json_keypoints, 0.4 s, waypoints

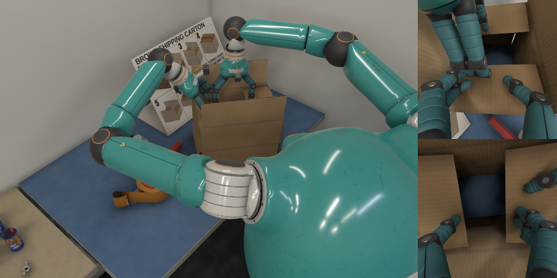R 498 55 1020, -12 2 -99, 15 99 1, 96, tips 0 -57 146, 12 58 147, -12 55 147. L 497 131 1025, 1 -63 -78, -98 15 -13, 57, tips 0 37 146, 12 -39 147, -12 -36 146. Base. Camera -433 412 1786, 70 -21 -69, -28 -96 0
{"right": {"points": [512.7, 51.8, 1138.7, 489.8, -2.9, 1019.2, 507.2, 112.2, 1020.0], "thumb": [0.0, -56.8, 145.7], "index": [11.5, 58.3, 146.7], "middle": [-11.5, 55.2, 147.1]}, "left": {"points": [495.7, 206.7, 1118.0, 459.0, 137.0, 1019.6, 534.9, 125.5, 1029.9], "thumb": [0.0, 37.1, 145.8], "index": [11.5, -39.4, 147.0], "middle": [-11.5, -35.6, 146.3]}, "base": [0.0, 0.0, 0.000]}

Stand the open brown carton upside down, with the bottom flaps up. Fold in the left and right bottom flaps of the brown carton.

{"right": {"points": [513.9, 51.8, 1135.3, 488.1, -17.8, 1016.1, 510.2, 126.6, 1016.5], "thumb": [0.0, -100.8, 126.9], "index": [11.5, 99.9, 130.2], "middle": [-11.5, 99.9, 129.9]}, "left": {"points": [494.8, 206.3, 1118.5, 460.6, 136.0, 1020.5, 531.2, 124.9, 1030.4], "thumb": [0.0, 36.6, 145.3], "index": [11.5, -30.0, 145.9], "middle": [-11.5, -35.8, 146.3]}, "base": [0.5, -0.6, 0.000]}
